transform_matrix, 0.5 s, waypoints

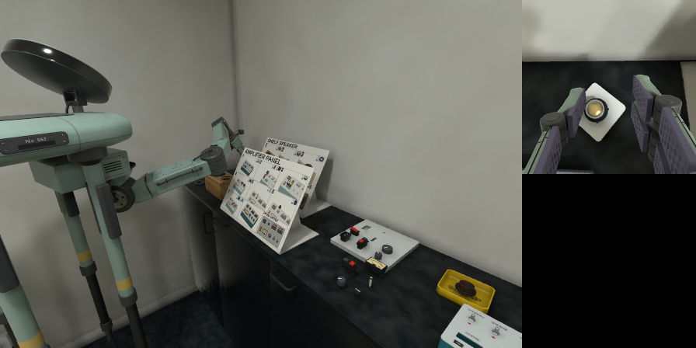R 922 -65 150, 60 -17 -78, -36 -93 -7, 44. Base. Camera -201 -891 509, 80 51 -32, 53 -85 -2
matrix: 0.712 -0.358 0.605 0.922 -0.320 -0.931 -0.175 -0.065 0.626 -0.069 -0.777 0.150; gripper: 0.044
base: 0.000 0.000 0.000

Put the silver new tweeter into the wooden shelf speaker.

matrix: 0.810 -0.349 0.472 0.946 -0.305 -0.937 -0.169 -0.038 0.501 -0.007 -0.865 0.081
